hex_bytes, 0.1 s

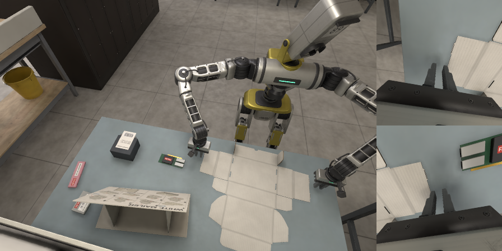R 45 966 541, 0 100 0, -95 0 30, 16. L 627 967 362, 0 100 1, -96 -1 29, 16. Base. Camera 1008, -1 79 61, 100 1 0

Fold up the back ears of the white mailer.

80F7F7896800800800D9D80780F897800800800DA1800800800
